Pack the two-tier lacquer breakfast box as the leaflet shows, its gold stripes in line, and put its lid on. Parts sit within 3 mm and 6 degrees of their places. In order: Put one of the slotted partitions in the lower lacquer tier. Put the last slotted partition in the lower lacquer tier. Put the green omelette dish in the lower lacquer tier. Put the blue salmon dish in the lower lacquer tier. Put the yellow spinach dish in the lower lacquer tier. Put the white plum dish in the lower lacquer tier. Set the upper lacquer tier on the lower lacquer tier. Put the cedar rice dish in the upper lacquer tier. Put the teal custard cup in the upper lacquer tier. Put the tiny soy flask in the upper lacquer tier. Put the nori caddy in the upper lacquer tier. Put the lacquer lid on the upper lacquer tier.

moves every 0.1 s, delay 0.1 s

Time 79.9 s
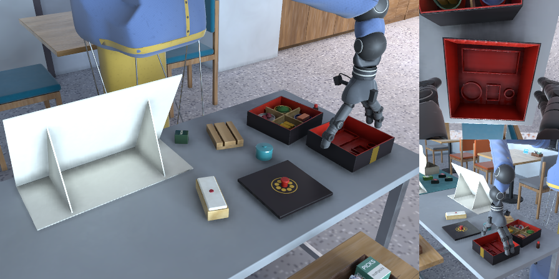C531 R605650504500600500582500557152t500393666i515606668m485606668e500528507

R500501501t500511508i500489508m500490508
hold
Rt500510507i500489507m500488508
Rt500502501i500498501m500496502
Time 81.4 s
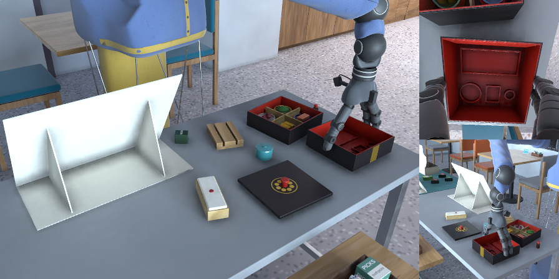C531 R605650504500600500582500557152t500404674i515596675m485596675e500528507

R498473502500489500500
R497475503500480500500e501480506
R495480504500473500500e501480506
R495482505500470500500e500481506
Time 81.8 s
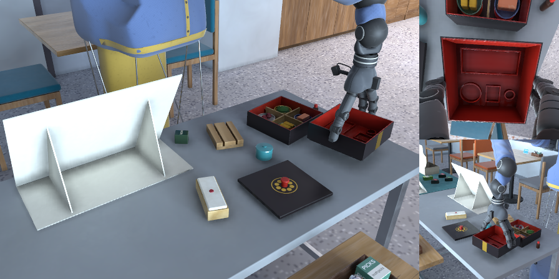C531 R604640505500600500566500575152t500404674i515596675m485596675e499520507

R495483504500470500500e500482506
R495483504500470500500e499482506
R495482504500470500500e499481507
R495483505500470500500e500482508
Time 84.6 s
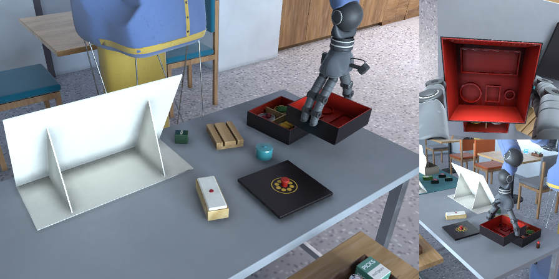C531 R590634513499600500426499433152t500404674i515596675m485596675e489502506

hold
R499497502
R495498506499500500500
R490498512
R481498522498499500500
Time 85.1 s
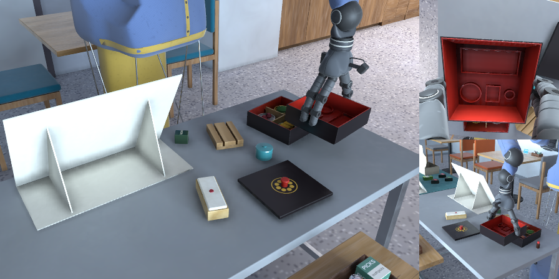C531 R589634514499600500426499432152t500404674i515596675m485596675e488502506

R473499529
R469499534498500500500
R468500535497500500500e489493496
R469500534498500500500e492493498
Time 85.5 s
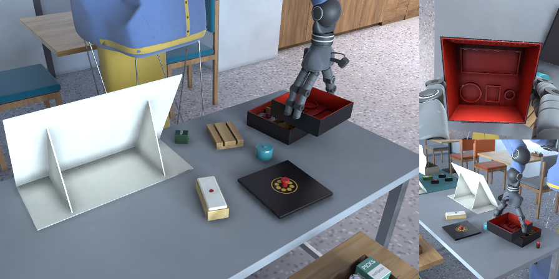C531 R578634526500600496427497432152t500404674i515596675m485596675e483499504

R471499532498500500500
R478499524
R487500516
R494502509500500501500
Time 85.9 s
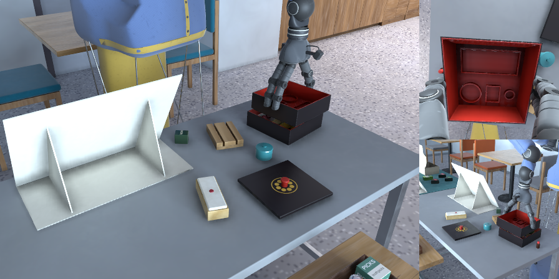C531 R566635538501600493427496432152t500404674i515596675m485596675e479496503

R498505505
R500503504
R500501504
R500499506
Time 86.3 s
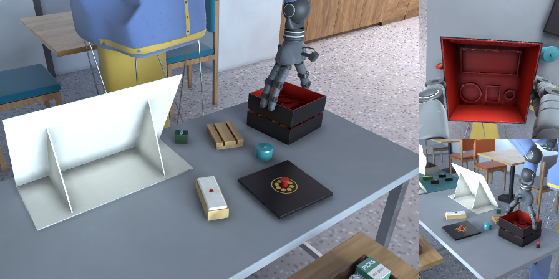C531 R564638541500600493427495432152t500404674i515596675m485596675e480497503

R500498507
R501500505501500500500
R501502502503499500500
R500503500504499500500m500475508
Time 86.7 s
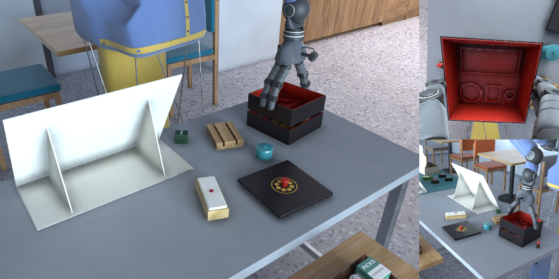C531 R564638542500600493427495432152t500404674i515596675m485597674e481498503

R500503498503500499500
hold
hold
hold
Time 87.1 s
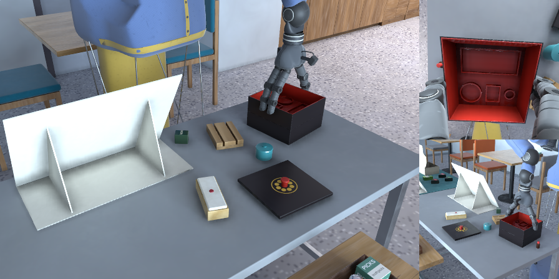C531 R564640541501600498427499432152t500404674i515596675m485596675e478500500

R501500501t500513505i500489504m500488505
Rt500499500i500500501m500500501
Rt500499499i500501499m500501499
Rt500498498i500502498m500502498
Rt500497498i500503498m500502498
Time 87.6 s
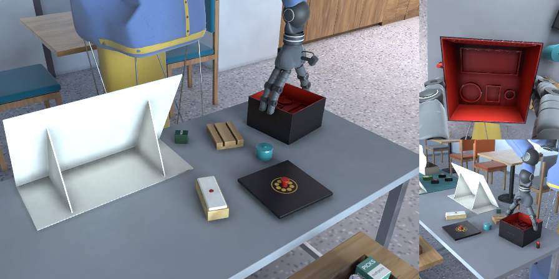C531 R564640541501600498427499432152t500402673i515599674m485599674e478500500

Rt500491494i500508494m500508494
Rt500490493i500509493m500510493
R499499502i500506495m500506495
Ri500503498m500503498
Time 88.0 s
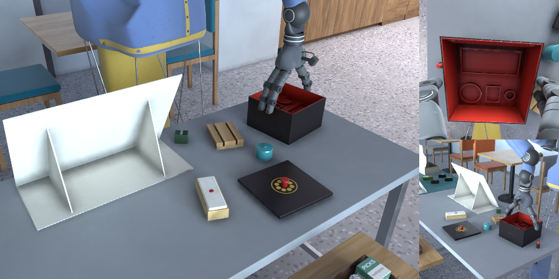C531 R564640541501600498427499432152t500393667i515606668m485606668e479500500

hold
R500495501
R500489501
R500480501
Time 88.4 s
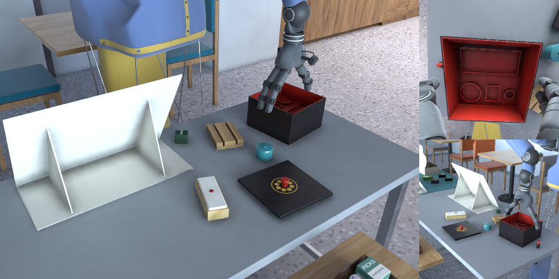C531 R564639541501600498427499432152t500391665i515607667m485608667e478500500

R500468501t500500501e492481505
R497464497t500506505i500492506m500492506e486478503
R492469489498502498500t500510507i500488508m500488508e479482497
R484481478496504496500t500513508i500488508m500488508e470490489
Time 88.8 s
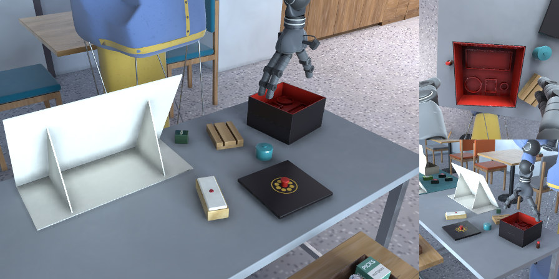C531 R563626540502600497427499432152t500393667i515604669m485605669e474492502

R475493466495505494500t500512507i500488507m500488507e460497482
R471501460494506492500t500509505i500489504m500489504e454502479
R470502458493507491500t500507503i500489503m500489503e452504479
R470502459493507492500t500506502i500489501m500489501e452507480
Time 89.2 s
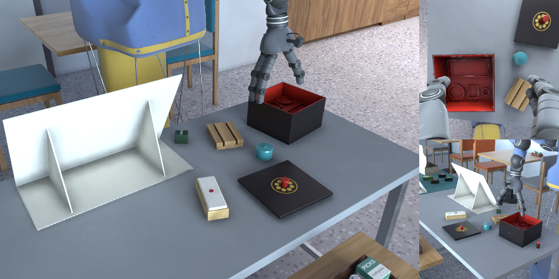C531 R554624526510599490422502437152t500406675i515592677m485592677e457489495

R470503459494507492500t500506500i500488500m500487500e451509481
R470505458494507492500t500506500i500489500m500488500e450513482
R471505459495507493500t500510500i500489500m500488500e452514485
R471507459496506495500t500511500i500488500m500488500e454515487
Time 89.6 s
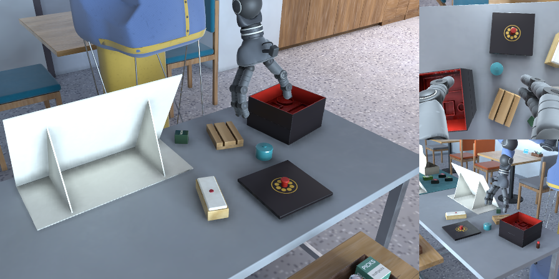C531 R539626504522595478416508447137t500415677i515575678m485574678e434492487

R471508459496506496500t500510500i500488500m500488500e456516488
R472509460496507496500t500508500i500489500m500488500e455528486
R472510460497507497500t500508500i500488500m500488500e450546482
R472512459498507498500t500509500i500488500m500488500e451551484
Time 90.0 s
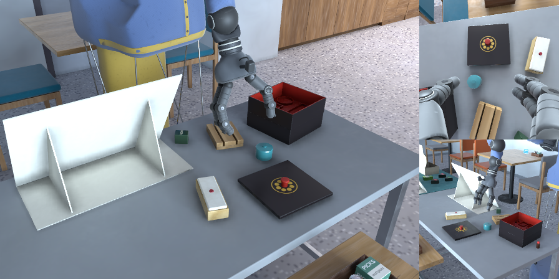C531 R526630485526592472411511455111t500427677i515561678m485560678e414500481

R471514458498507499500t500510500i500488500m500488500e457547489
R472515459498507500500t500510500i500488500m500488500e463536494
R473515460498507500500t500510500i500495500m500495500e469524498
R474513461498506500500t500510500i500495500m500495500e473517500
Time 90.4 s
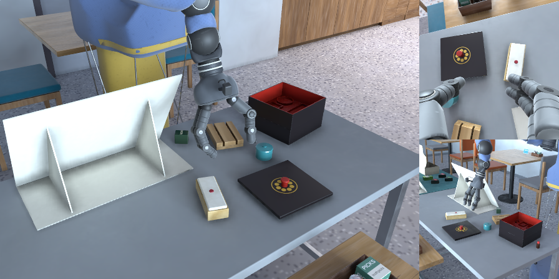C531 R513637465524592468407511464085t500439677i515547678m485546678e394519476

R474513462498506500500t500510500i500496500m500497500e474514501
R478511469498505500500t500510500
R485507479499504500500t500502500m500498500
R492503489t500509499i500491499m500491499
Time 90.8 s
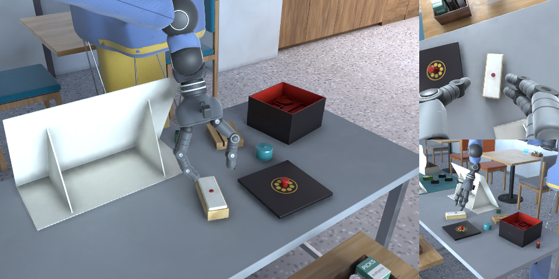C531 R503643450521591465405511472070t500451677i515543678m485543678e384525477

R497500497499501500500t500505500i500499500m500499500
Rt500509499i500495499m500495499
Rt500501500i500504500m500504500
hold
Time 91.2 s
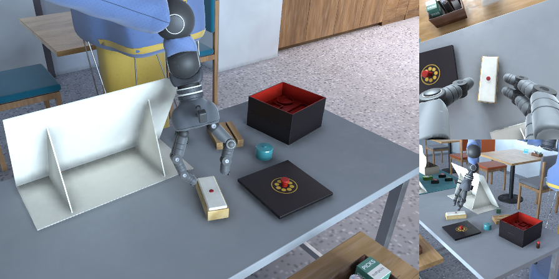C531 R502644447520591464404511473058t500458676i515539678m485539677e382526477

R501499501501500500500
R502500500503500501500
R502502498507500503500
R504505495512500506500
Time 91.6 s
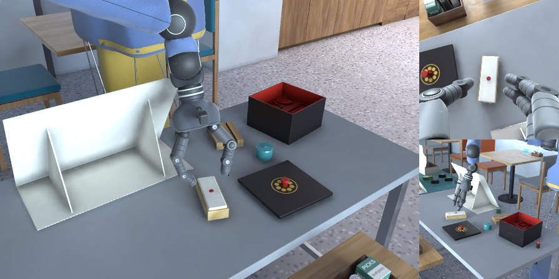C531 R502644447519592467404511473063t500457676i515542678m485542678e383526477

R505506494516499507500
R505506493518499507500
R505507494516500506500
R504509496513500505500
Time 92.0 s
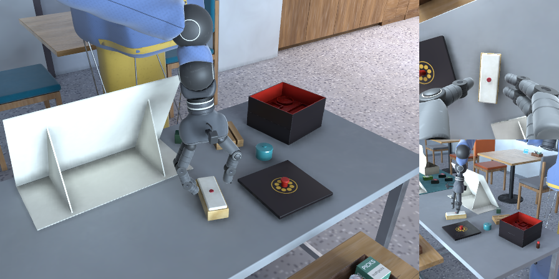C531 R504648444510599491404507475063t500456676i515542678m485542678e393526475

R502510498508500504500e524505497
R501511500503500502500e516505498
R500508501
R499506501500500500500
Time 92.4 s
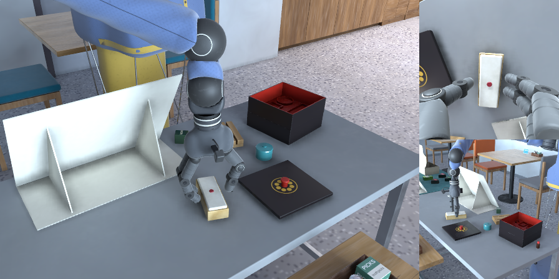C531 R505654444505600501403505475063t500456676i515542678m485542678e402528474

R500502501t500508500i500492500m500492500
Rt500512500i500488500m500489500
Rm500489500
Rt500504499i500497500m500497500
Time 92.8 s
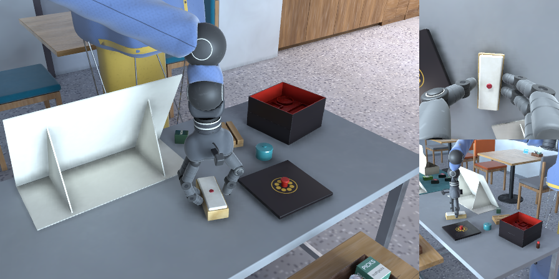C531 R505655443505600501403506475048t500464677i515535678m485535678e403529474

Rt500509497i500494498m500494498
Rt500517495i500489497m500488497
Rt500518495i500487497m500487497
Rt500519495i500485497m500485497
hold
Ri500485496
hold
R500496501
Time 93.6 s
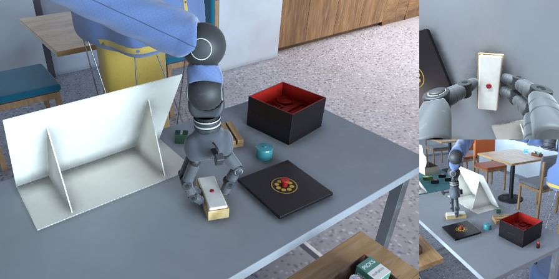C531 R505655444506600501403506475045t500466676i515533678m485533678e403529474

R500490501
R502482506499501500500
R508474513499504499500
R516470524499508499500
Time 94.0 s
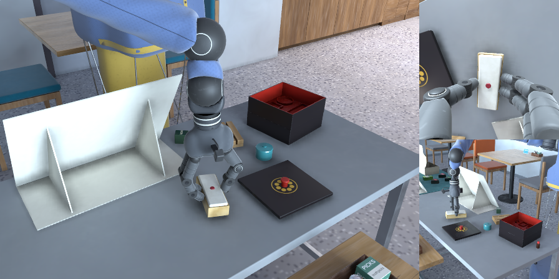C531 R505652444506600501403506476043t500467676i515533678m485533678e402527474

R524473535498511498500e508492501
R529477542497513498500e512491501
R530477544497514497500e515492501
R529476544498514496500t500516495i500487497m500487497e514494501
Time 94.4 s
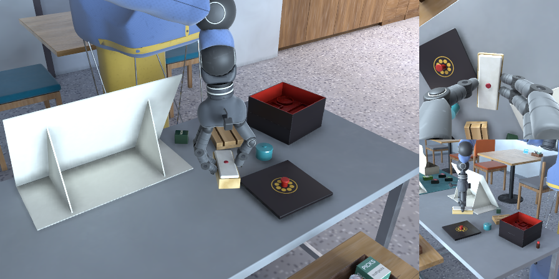C531 R515640458509600496401508492043t500467676i515533678m485533678e404523475

R528477543499513496500e517494501
R529477543499513496500e522492502
R530477543498514496500e526490503
R530477544499514496500e528490504
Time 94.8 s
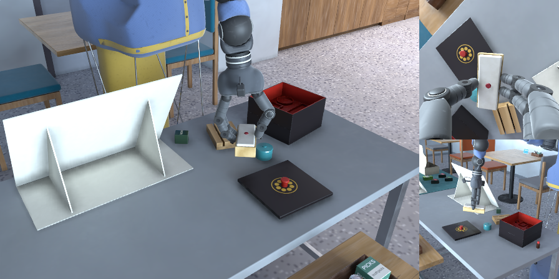C531 R528631476514599491402515512043t500467676i515533678m485533678e412518476

R529477544499514496500e530488505
R529478544499514496500
R529481544499513495500
R529487543499513495500
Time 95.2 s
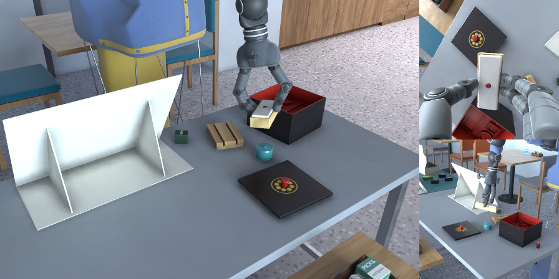C531 R541621496517597485408522533043t500467676i515533678m485533678e426512478

R529493543499513495500e540492510
R530500545499514494500e546480517
R530506545500514494500e548484519
R529510544500513494500e547498516
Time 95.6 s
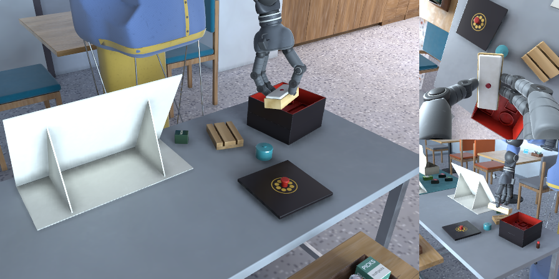C531 R555619515522595479419530551043t500467676i515533678m485533678e445506484

R527514542500512494500e547508515
R523512535500510495500
R516508525500507496500
R508503515500504497500
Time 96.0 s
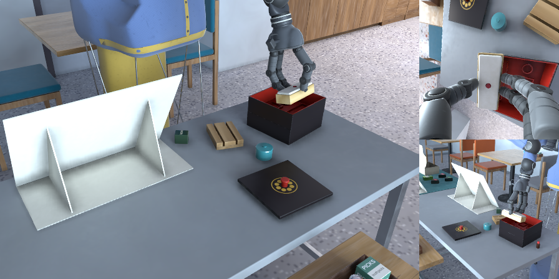C531 R567625532526593474433536565043t500467676i515533678m485533678e466506491

hold
R500498502
R500499501500500500500
hold
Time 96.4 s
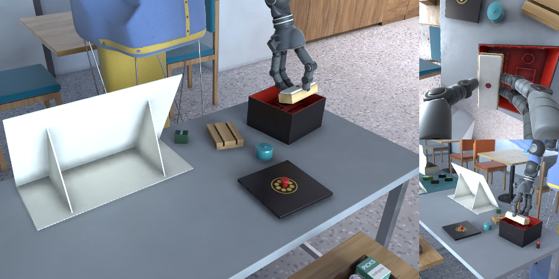C531 R569626535527593473436538567043t500467676i515533678m485533678e470507493

R500502502499500499500
R500507501498500498500
R499514501497500498500
R499519501498500497500
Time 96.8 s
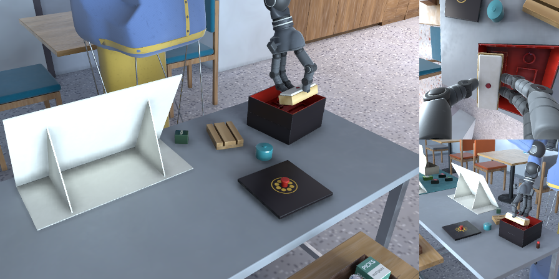C531 R569628535528592472437540567043t500467676i515533678m485533678e471508493

R500518502498500498500
R500513502499500499500e505509500
R500507502
hold
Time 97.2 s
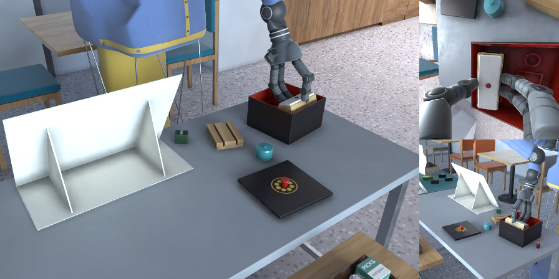C531 R569636535531590470438543566043t500467676i515533678m485533678e473513492

hold
hold
hold
R500499502
R499500502
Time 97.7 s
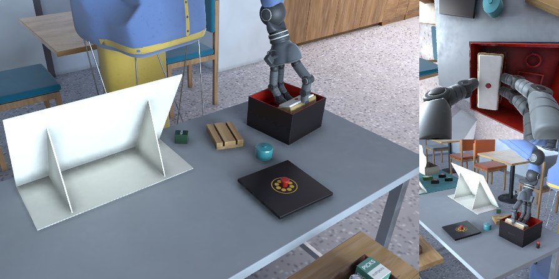C531 R569637535531590470438543566043t500467676i515533678m485533678e473513492

R499501502
R500502501
R500503502
R499503502
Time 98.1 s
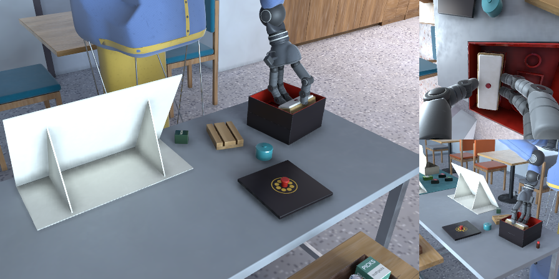C531 R569638535531590470438543566043t500467676i515533678m485533678e473514492

R499502502
hold
R500499502
hold
hold
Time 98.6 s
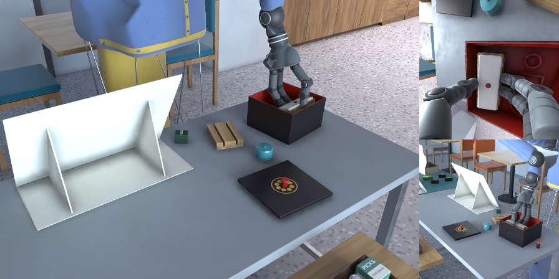C531 R569639536531590470438543566043t500467676i515533678m485533678e474515492

R500500502t500508498i500494498m500493498
Rt500501500i500499500m500499500
Rt500499500i500502500m500502500
Rt500498500i500503500m500503500
Ri500503500m500503500
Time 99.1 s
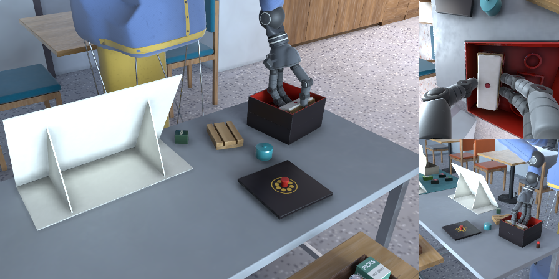C531 R569639536531590470438543566046t500464676i515533678m485533678e474516492

hold
R500494501
R500486501
R498477499499498500500t500496500i500504500m500504500
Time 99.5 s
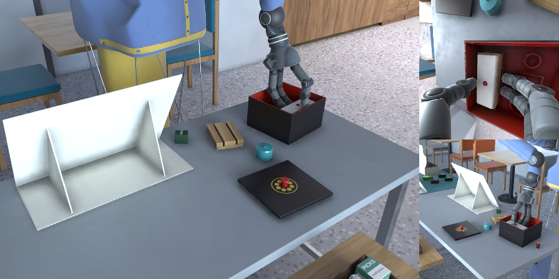C531 R569639536531590470438543566050t500463676i515536678m485536678e474515492

R495470495499495501500
R488471486497488504500e471482492
R479480474495479506500e458486487
R474487467493474507500
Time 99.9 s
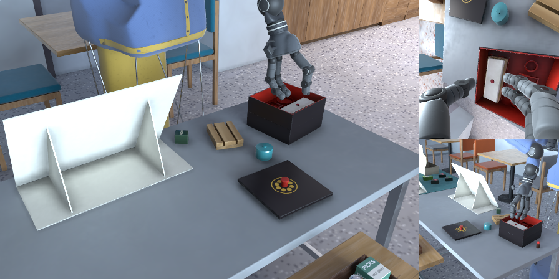C531 R566628532531590471431543558057t500460676i515539678m485539678e466508491

R473489465493472508500
R473493466493472508500
R475498468493473507500
R476508471492476507500e461507489
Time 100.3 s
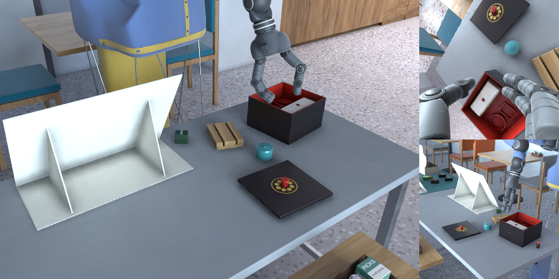C531 R554624517532591474409537520057t500459676i515539677m485539678e443506483

R479519474492478506500e471511491
R481528476492480506500
R482535478493482506500
R486532484494486505500
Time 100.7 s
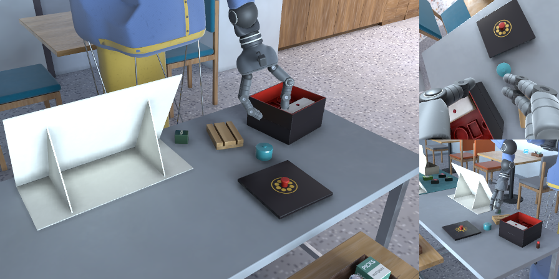C531 R545632504531591474405528483057t500459676i515539677m485539678e430510479

R490521490496491503500
R495511495497495501500
R498503499
hold
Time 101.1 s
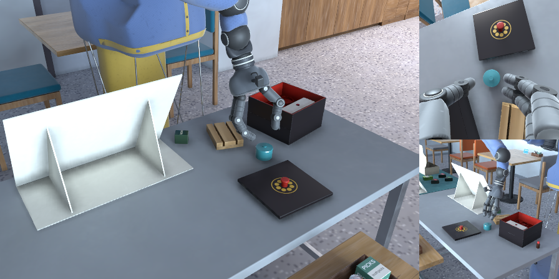C531 R540643498531591473408521467057t500459676i515539677m485539678e426517477

hold
hold
R501500501502500502500e503499501
R502502500504500505500
